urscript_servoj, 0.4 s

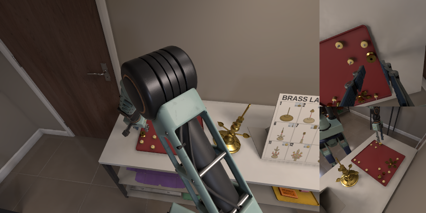R joints -62 43 -6 101 -25 25 70, 396 444 83, 34 6 -94, -18 98 0, 47. Torso joints 408. Camera -4 166 727, 66 27 -70, 38 -93 0
servoj([-1.0840, 0.7425, -0.1062, 1.7578, -0.4445, 0.4410, 1.2218])
rq_move(167)
set_torso([0.408])

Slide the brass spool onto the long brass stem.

servoj([-1.1058, 0.8237, -0.1361, 1.7481, -0.4522, 0.3714, 1.2558])
